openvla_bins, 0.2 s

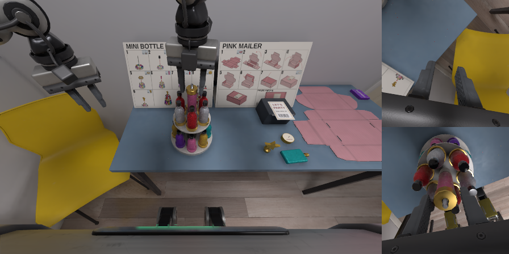R 3 -113 371, 0 61 79, 98 14 -11, 44. L -288 -67 381, 0 61 80, -89 37 -28, 32. Base. Head 0 53. Camera 488, 0 -61 -80

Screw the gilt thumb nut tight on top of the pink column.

128 128 128 128 73 58 102 128 128 128 128 128 128 73 128 128 128 128 128
